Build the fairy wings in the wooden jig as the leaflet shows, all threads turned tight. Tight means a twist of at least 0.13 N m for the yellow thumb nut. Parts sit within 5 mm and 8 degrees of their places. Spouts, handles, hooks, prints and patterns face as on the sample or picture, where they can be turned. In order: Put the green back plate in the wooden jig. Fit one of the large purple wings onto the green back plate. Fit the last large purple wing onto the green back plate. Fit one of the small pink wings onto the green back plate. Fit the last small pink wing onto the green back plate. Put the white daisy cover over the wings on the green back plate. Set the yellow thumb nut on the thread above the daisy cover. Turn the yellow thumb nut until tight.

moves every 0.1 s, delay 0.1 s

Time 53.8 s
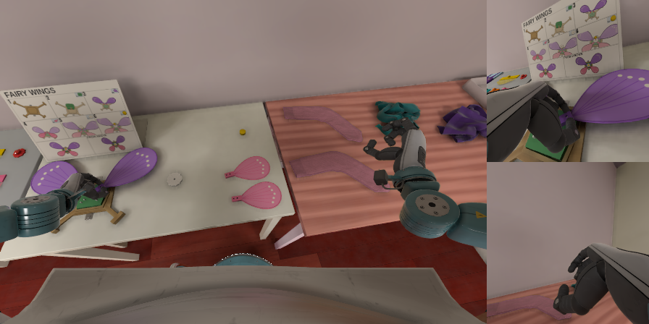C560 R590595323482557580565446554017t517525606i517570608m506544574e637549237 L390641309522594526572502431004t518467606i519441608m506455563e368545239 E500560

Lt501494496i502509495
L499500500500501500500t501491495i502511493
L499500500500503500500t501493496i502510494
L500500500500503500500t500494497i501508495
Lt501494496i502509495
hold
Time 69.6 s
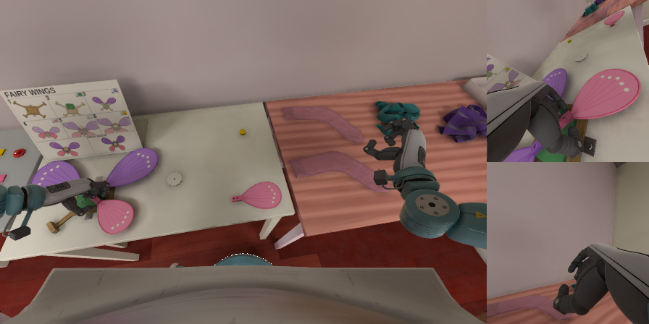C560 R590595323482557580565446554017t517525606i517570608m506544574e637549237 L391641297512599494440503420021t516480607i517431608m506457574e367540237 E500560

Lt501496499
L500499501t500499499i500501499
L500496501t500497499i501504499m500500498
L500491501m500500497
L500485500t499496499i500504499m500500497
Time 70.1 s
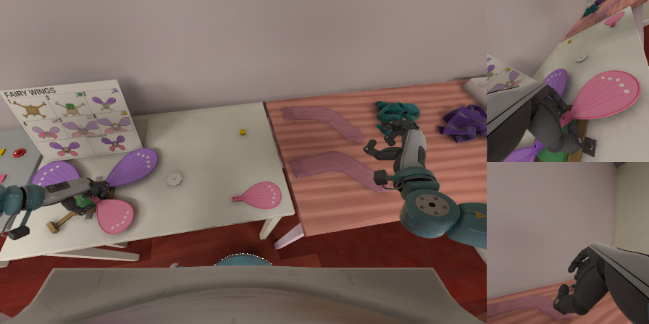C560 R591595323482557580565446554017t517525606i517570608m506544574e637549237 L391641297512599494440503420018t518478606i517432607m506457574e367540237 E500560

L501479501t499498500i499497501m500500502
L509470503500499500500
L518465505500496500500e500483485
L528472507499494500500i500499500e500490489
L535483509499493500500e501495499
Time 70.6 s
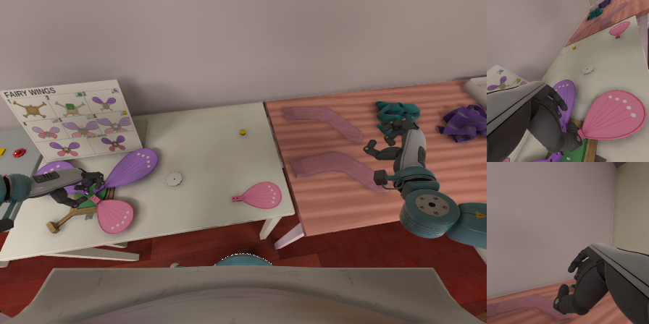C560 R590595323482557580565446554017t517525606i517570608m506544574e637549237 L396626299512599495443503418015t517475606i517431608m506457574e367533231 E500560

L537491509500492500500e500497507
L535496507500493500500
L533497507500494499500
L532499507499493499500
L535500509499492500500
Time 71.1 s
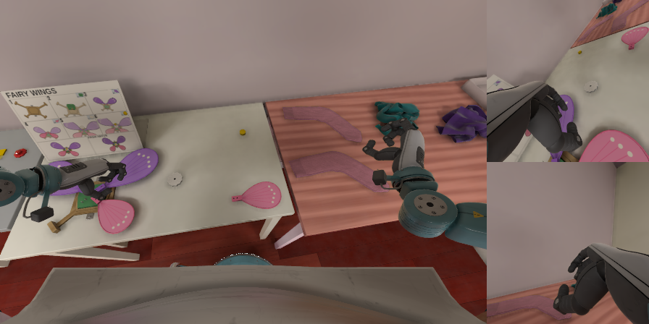C560 R590596323482557580565446554017t517525606i517570608m506544574e637549238 L415623303513599495453502412015t517475606i517431607m506457574e367534234 E500560

L539500510500492500500
L543500512501491500500
L547501513500489500500
L551501513500489500500
L553500513500489500500e518550533
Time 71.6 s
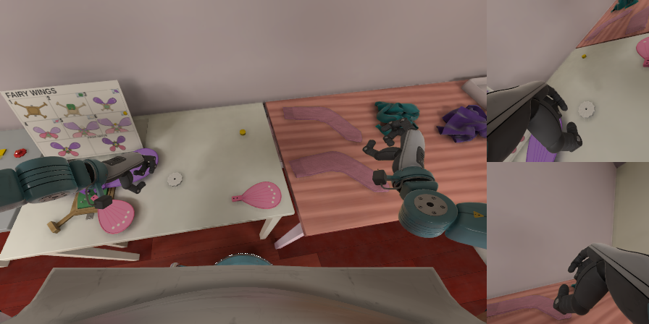C560 R591595323482557580565446554017t517525606i517570608m506544574e637549237 L437624308513599497468501405015t517475606i517431607m506457574e369546244 E500560

L553500511500489500500e525553535
L553501509500489500500e533552536
L553500506500489500500e540548536
L554501502500489500500e547545534
L554502497500489501500e553542530
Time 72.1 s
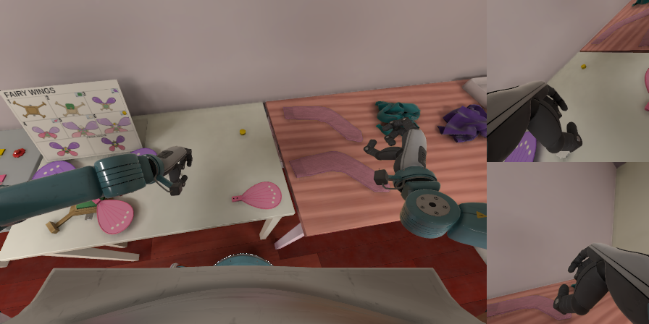C560 R591595323482557580565446554017t517525606i517570608m506544574e637548237 L466623312514599499487501401015t517475606i517431607m506457574e383572262 E500560

L553501491500489501500e557539524
L551502483499490500500e557535517
L549505477499490500500e556531509
L543511476500491500500e551526501
L534520479500493500500e538521494
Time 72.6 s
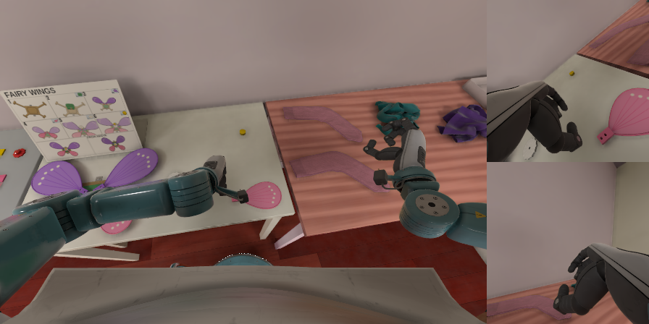C560 R591595323482557580565446554017t517525606i517570608m506544574e637549237 L493625304514599501506500400015t517475606i517431607m506457574e413592272 E500560

L522525486500496500500e523515491
L511525493e510509492
L504519497
hold
L500502500
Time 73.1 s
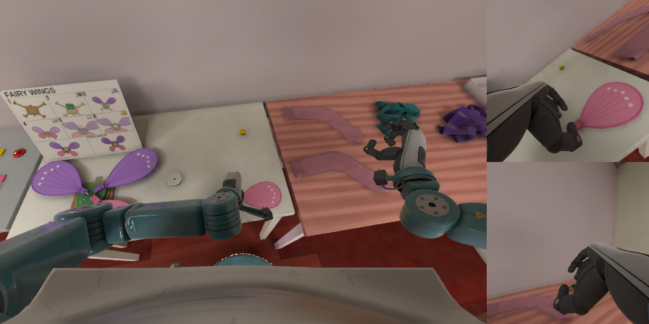C560 R590595323482557580565446554017t517525606i517570608m506544574e637549237 L501636299514599502512500401015t517475606i517431607m506457574e424598269 E500560

hold
hold
L500506500500499500500
L500512500
L500517499
L499520499
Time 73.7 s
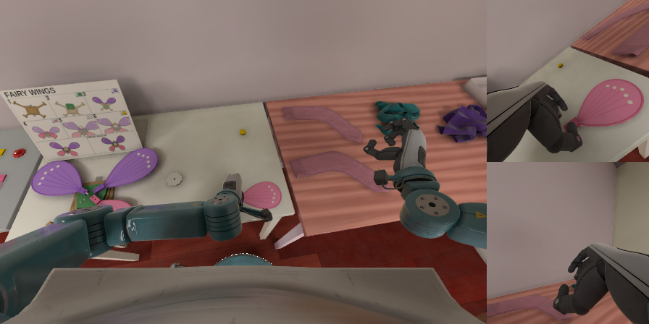C560 R591595323482557580565446554017t517525606i517570608m506544574e637549237 L501639299514599502512500401015t517475606i517431607m506457574e424599267 E500560

L499517500
L500511500
L500505500
hold
L500501500t501498500i500503500
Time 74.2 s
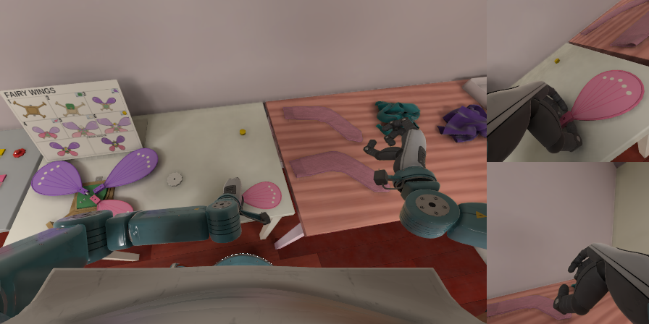C560 R590595323482557580565446554017t517525606i517570608m506544574e637549237 L501645299514599502512500401015t517475606i517431607m506457574e424600265 E500560

Lt501495500i501505500
hold
Li501505500
Li500505500
Li500505500
Lt500498500i500505500
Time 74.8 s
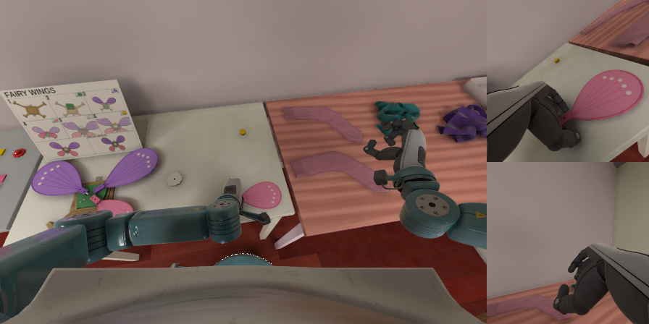C560 R590595323482557580565446554017t517525606i517570608m506544574e637549237 L501645299514599502512500401008t518470606i518437608m507457574e424600265 E500560

Lt500497500i501505500
Lt500499500i500501500
Lt500495498i501505497m500500498
Lt501488494i502510493m500500497
Lt502484492i503515491m500500497
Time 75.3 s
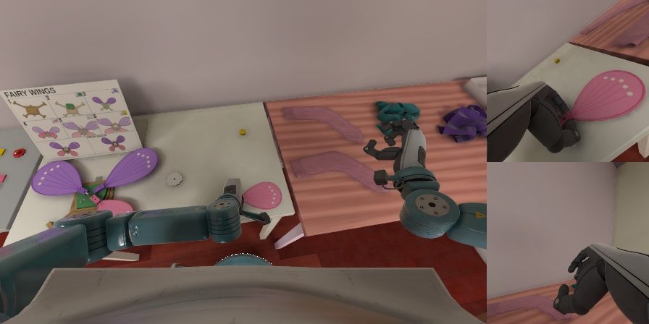C560 R590595323482557580565446554017t517525606i517570608m506544574e637549237 L501645299514599502512500401005t518469606i518441608m507457574e424600265 E500560

Lm500500497
Lt502484491i504517490m500500497
Li503517490m500500497
Lm500500497
hold
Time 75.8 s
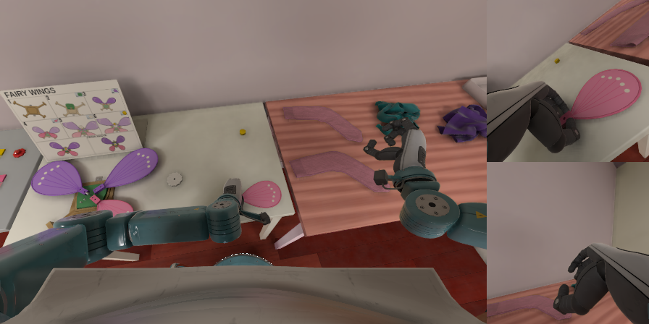C560 R590595323482557580565446554017t517525606i517570608m506544574e637549237 L501645299514599502512500401003t518467606i518441608m507457569e424600265 E500560

Lm500500497
L500494500e500498504
L500482500m500500497e500496507
L500467501e501494511
L499455502500501500500e502492514
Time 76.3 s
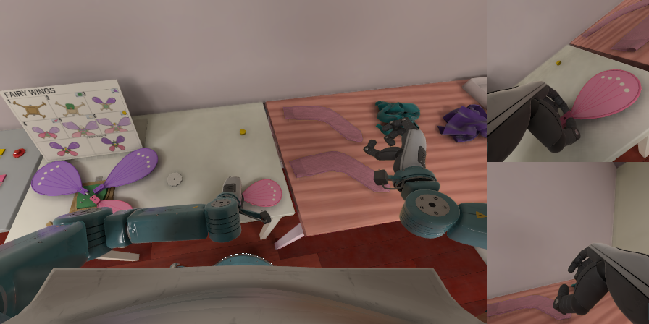C560 R591595323482557580565446554017t517525606i517570608m506544574e637549237 L501640299514599502512500401003t519467607i518441608m507456565e424599266 E500560

L496455506500506500500m500499499e497489517
L491463512500512501500e486483518
L487475516501517502500
L486487517501519502500
L485496518501519502500
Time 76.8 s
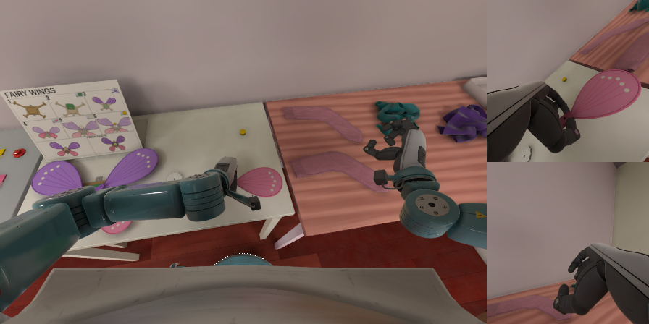C560 R591595323482557580565446554017t517525606i517570608m506544574e637549237 L497622304512599501493501400004t519467607i518441608m507456563e419592275 E500560

L485499518501519502500
L483500516501519502500
L481501513501519502500
L477500510501519501500
L474500506500519501500
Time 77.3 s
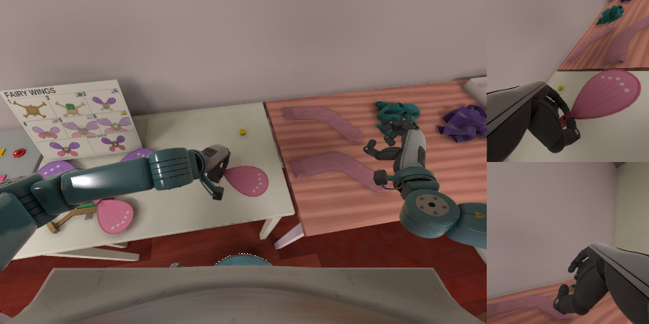C560 R590595323482557580565446554017t517525606i517570608m506544574e637549237 L488621312508600499459502409004t519467607i518441608m507456563e403581276 E500560

L470500501500519501500
L466501497500519501500e466469485
L463501495500519501500e467467483
L462500494500518501500
L462500492499518501500
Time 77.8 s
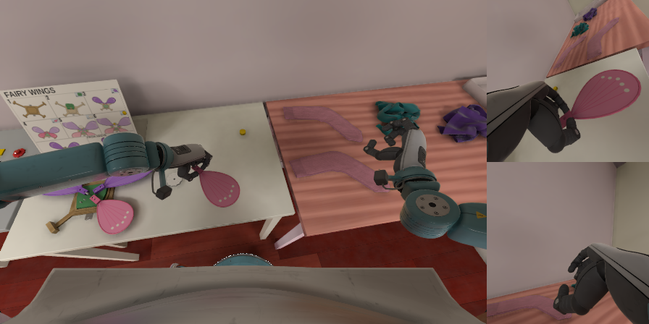C560 R590595323482557580565446554017t517525606i517570608m506544574e637548237 L470621312505600497430502428004t519467607i518441608m507456563e385566269 E500560

L461500492499519502500
L461500492499519501500
L461500492499519501500
L461500492499519501500
L461500493499519501500
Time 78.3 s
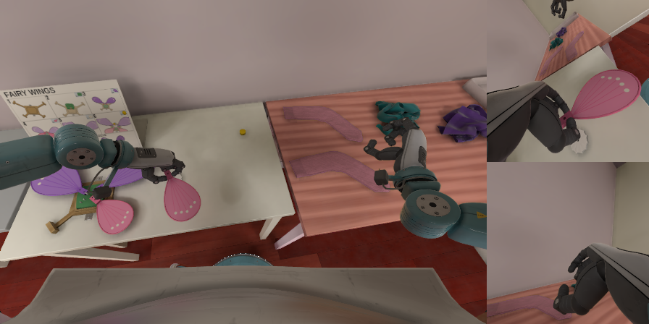C560 R591595323482557580565446554017t517525606i517570608m506544574e637548237 L449621308502600495411499455004t519467607i518441608m507456563e374552259 E500560

L462500492499519501500
L462500492499520501500
L462500492499520500500
L461500492498519500500
L461500492498519501500
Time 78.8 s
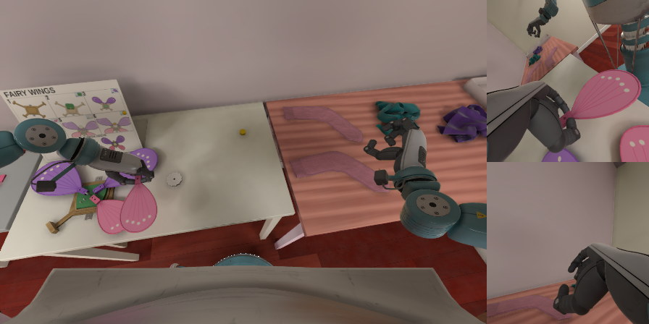C560 R590595323482557580565446554017t517525606i517570608m506544574e637548237 L428621304499600493401498488004t519467607i518441608m507456563e370547252 E500560

L462500492499519501500
L462500492499519500500
L461500492498519500500
L461501493498519501500
L461501493498519501500
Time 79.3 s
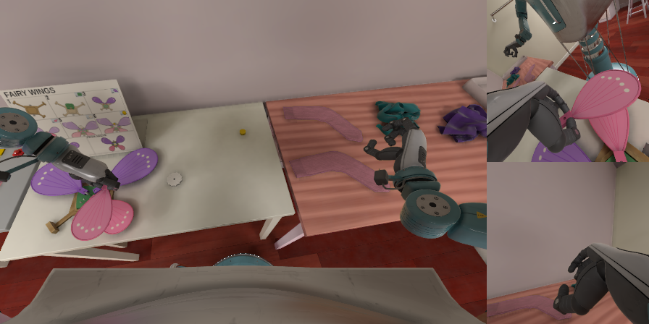C560 R590595323482557580565446554017t517525606i517570608m506544574e637548237 L410621301497600492402498519004t519467607i518441608m507456563e370546250 E500560

L462500493498519501500
L461500492498519501500e502499508
L461504492497519501500
L462509493497518501500t500484491i504517489m500499499
L467519494498516501500
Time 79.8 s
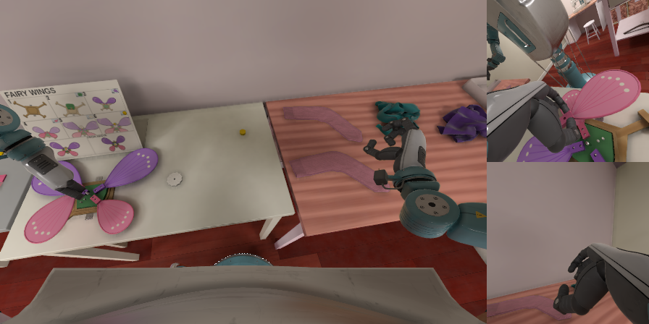C560 R591595323482557580565446554017t517525606i517570608m506544574e637549237 L387622297493599490416499554004t519467607i518441608m507456563e371547254 E500560

L475529495498512501500
L485532496499508501500
L493528499
L498519500
L500509500500500500500
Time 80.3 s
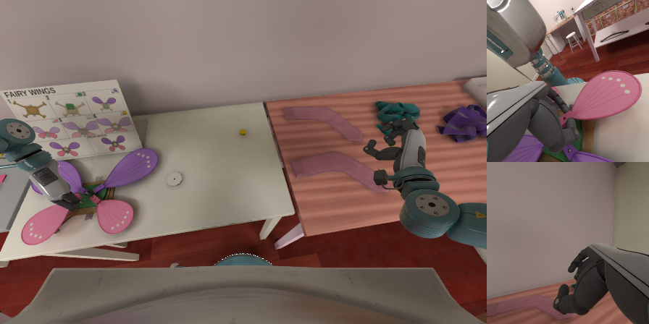C560 R590595323482557580565446554017t517525606i517570608m506544574e637549237 L377636295491599489425500566004t518467607i518441608m507455562e375554259 E500560

L500502500
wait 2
L500501500
L500502501499501499500
L500503501
L500503501499500499500
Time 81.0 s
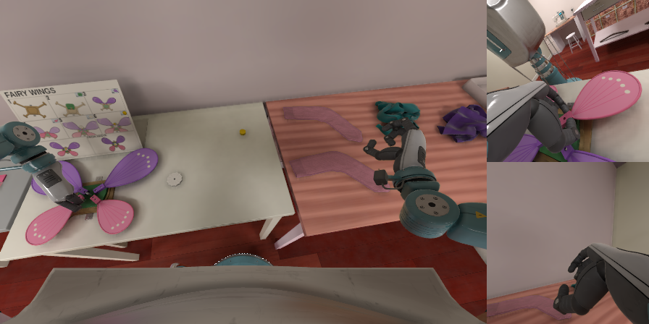C560 R591595323482557580565446554017t517525606i517570608m506544574e637549237 L377638295492599488426502567004t518467607i518441608m507455562e376556261 E500560

L500504500
L500505500
L501506500
L500506500
L500505500
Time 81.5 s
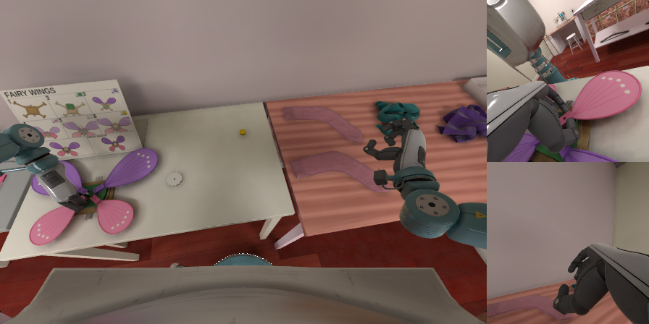C560 R590595323482557580565446554017t517525606i517570608m506544574e637549237 L378640295492599488425502567004t518467607i518441608m507455562e377557262 E500560

hold
L500501500
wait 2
Lt500489495i503512493
L500500500t500497499i501503499
Lt500501500i500499500
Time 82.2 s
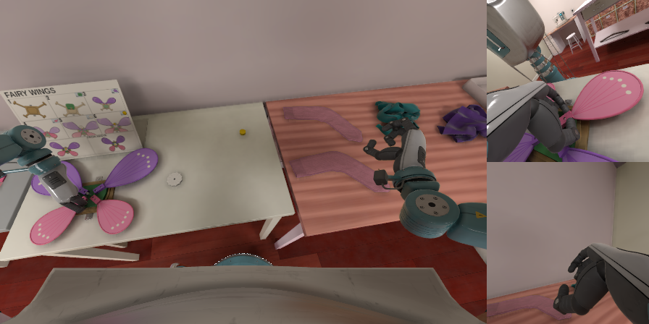C560 R590595323482557580565446554017t517525606i517570608m506544574e637549237 L377641295492599488425502567004t518467607i520441609m507455562e377558263 E500560

Lt500502500
Lt500503500i498498500
Lt500503500i499497500
Lt500507500i499491499m500501503
Lt499507500i499491499m500501506
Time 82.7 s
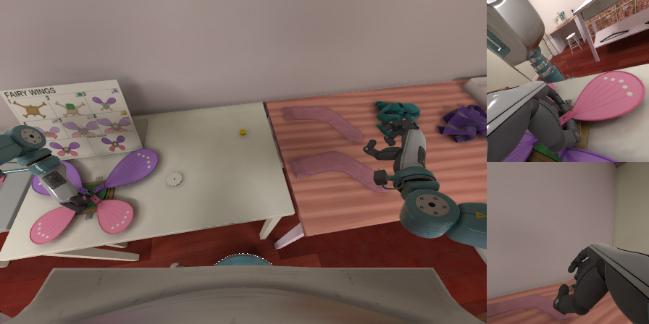C560 R590595323482557580565446554017t517525606i517570608m506544574e637549237 L377641295492599488425502567009t518471607i518438609m507455562e377558263 E500560

Lt499506500i499494499
Lt499504500m500500506
Lm500500506
hold
Lm500501503
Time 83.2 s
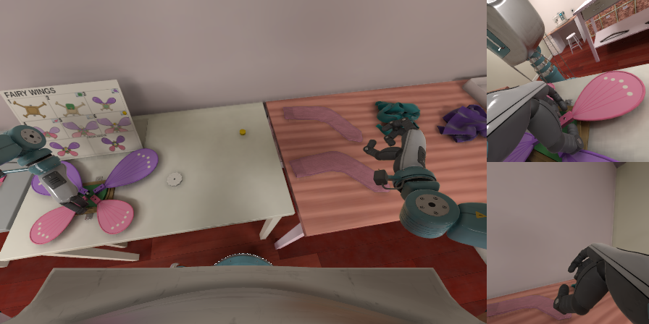C560 R590595323482557580565446554017t517525606i517570608m506544574e637549237 L377641295492599488425502567019t517478606i517431608m507456572e377558263 E500560

hold
Lt499500500m500500501
Lt499499500
L500499500t500499500
L500498500
L500496500t500499500
L500494500t500501500i500498500
L500490500t499506500i499492500
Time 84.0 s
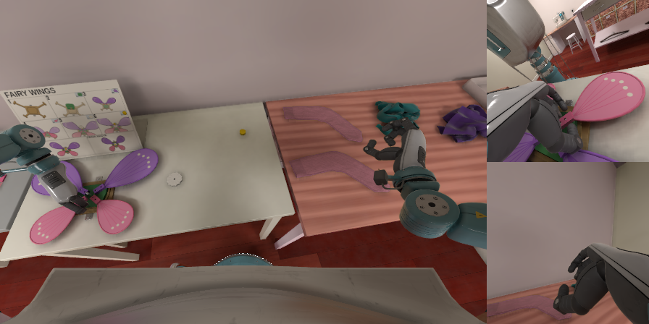C560 R590595323482557580565446554017t517525606i517570608m506544574e637549237 L377640295492599488425502567018t517477606i517431608m507456574e377557262 E500560

L500485500t499509502i499490501
L504475501502499500500
L509464503504498501500
L518465505508495502500
L525475506512493503500
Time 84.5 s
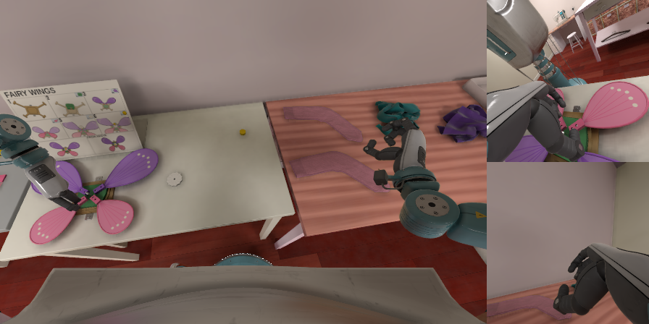C560 R591595323482557580565446554017t517525606i517570608m506544574e637549237 L379629296491599491425500566032t515485608i516421609m507456574e373551257 E500560

L529485508514491502500
L530492508515491502500
L531496508515491502500
L532498508515490501500
L535499509514490499500
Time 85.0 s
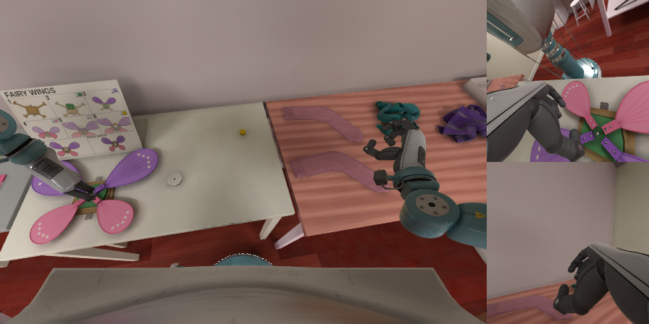C560 R591595323482557580565446554017t517525606i517570608m506544574e637549237 L394621300486598514416481551032t516486608i516420609m507456574e369543246 E500560

L538499511513489498500
L541500512510488496500
L543501514506487494500
L543502515501486493500
L542503515497487492500e506512523
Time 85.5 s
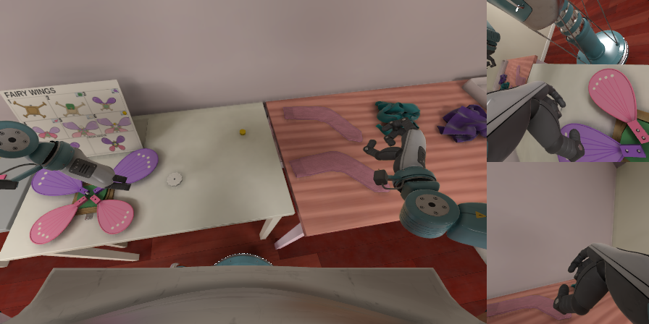C560 R590595323482557580565446554017t517525606i517570608m506544574e637549237 L414621307485594530407477528032t516486608i516420609m507456574e368543245 E500560

L539503514493488492500
L535504514491488492500
L533508513489489492500
L532511512488489492500
L529517511490490493500
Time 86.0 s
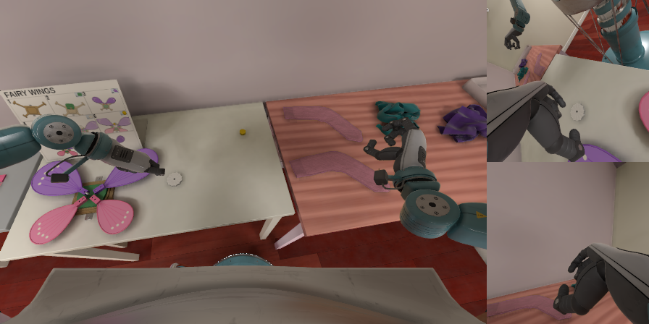C560 R590595323482557580565446554017t517525606i517570608m506544574e637549237 L435623313493599514401492508032t516486608i516420609m507456574e373551258 E500560

L524523510492492495500
L515524506494495497500
L507522503
L502515501500499499500
L501507500500499500500
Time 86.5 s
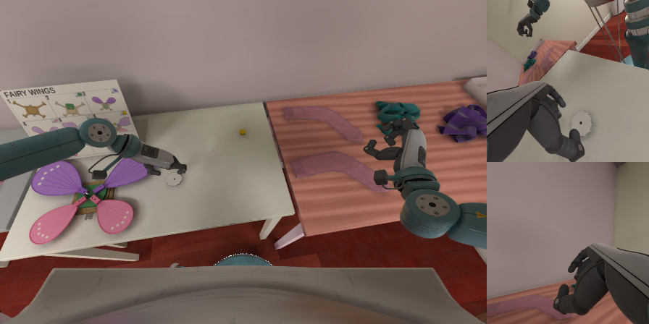C560 R590595323482557580565446554017t517525606i517570608m506544574e637549237 L446634316500600500400500496032t516486608i516420609m507456574e380560267 E500560

hold
hold
L500505500500499500500
L500511500500498500500
L500518499
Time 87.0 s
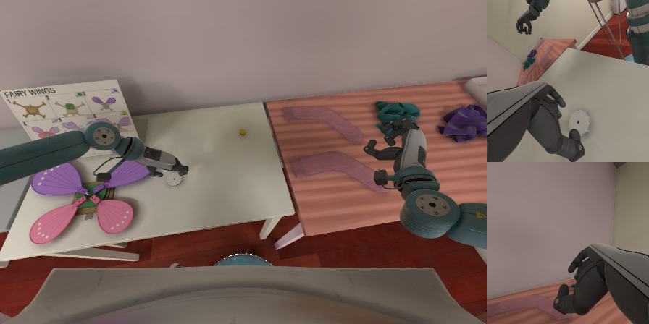C560 R591595323482557580565446554017t517525606i517570608m506544574e637549237 L446636317500600500400500494032t516486608i516420609m507456574e381561267 E500560

L500520500501499500500
L500517500
L499511500
L500505500
hold
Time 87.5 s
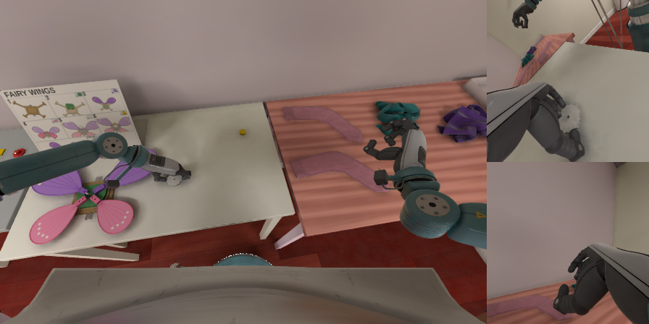C560 R590595323482557580565446554017t517525606i517570608m506544574e637549237 L446644317500600501400500493032t516486608i516420609m507456574e383565267 E500560

hold
Lt500497499i500503500
Lt501495498i501506499
Lt501495499
Lt500498500i500500499
Lt500498500i500502500
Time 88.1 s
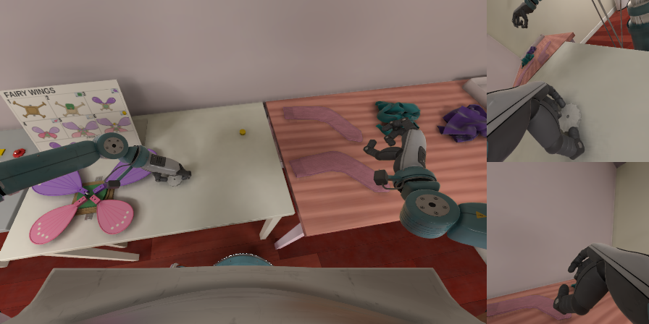C560 R590595323482557580565446554017t517525606i517570608m506544574e637549237 L446645317500600501400500493028t516483607i516423608m507456574e383565267 E500560

Lt500495499i500504499m500500497
Lt500494499i500506499
Lm500500497
Li501506499m500500497
Lm500500497
Lm500500497
Lt501494499m500500497
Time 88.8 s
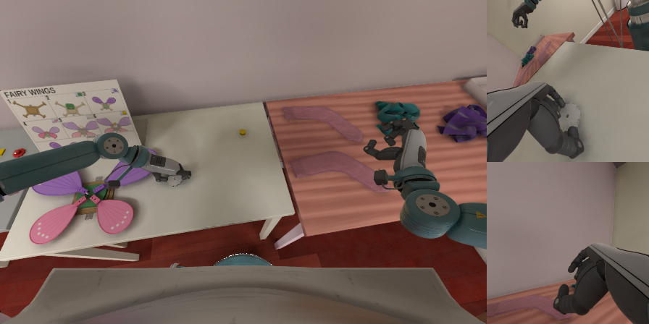C560 R590595323482557580565446554017t517525606i517570608m506544574e637549237 L446645317500600501400500493027t516482607i516423607m507456569e383565267 E500560

L499494499
L499482499m500500497e494488499
L495468499500499500500e489480496
L486459497500498500500m500500497
L472464493499496500500
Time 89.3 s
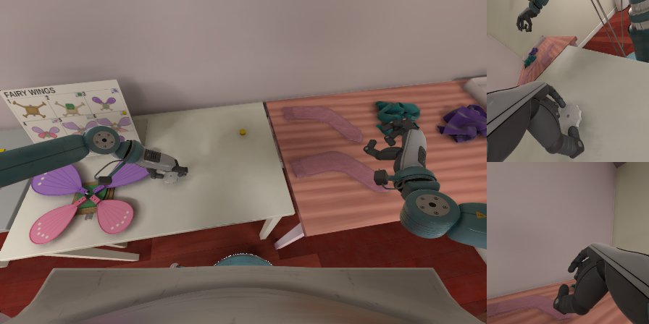C560 R590595323482557580565446554017t517525606i517570608m506544574e637549237 L444636316500600501400500492027t516482607i516423607m507456565e380560266 E500560

L457477490499494500500
L447490487500492500500
L444497486500492500500
L444499486500492500500
L444500487500492500500
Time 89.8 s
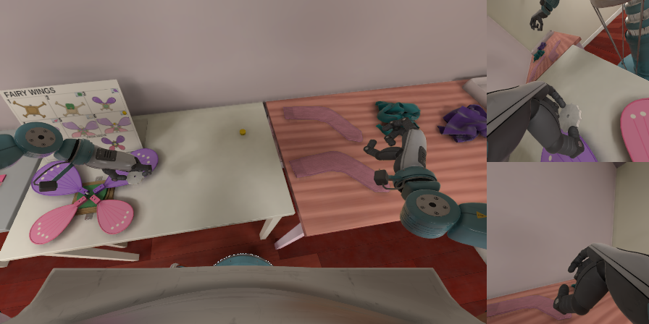C560 R591595323482557580565446554017t517525606i517570608m506544574e637548237 L420627311500600501402500480027t516482607i516423607m507456563e371549251 E500560

L444500487500492500500
L444501487500492500500
L448503487499493500500
L454507488499494500500
L464511491500495500500
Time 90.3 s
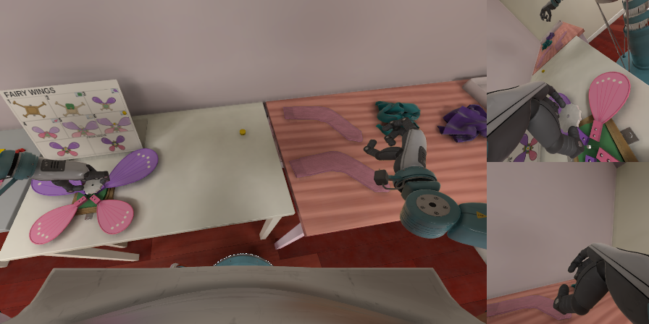C560 R591595323482557580565446554017t517525606i517570608m506544574e637548237 L391628304501600500406501466027t516482607i516423607m507456563e367541240 E500560

L477515495500497501500
L489514497500498501500
hold
L499502500
hold
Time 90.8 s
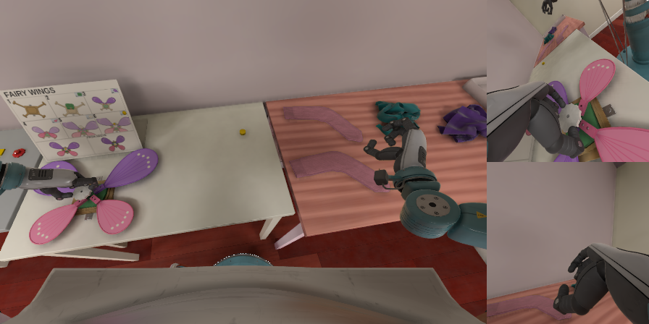C560 R591595323482557580565446554017t517525606i517570608m506544574e637549237 L382633302500600501408500462027t516482607i516423607m507456563e368542240 E500560

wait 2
L501501501500501500500
L501503501
L501504501
L501504501
L501504500
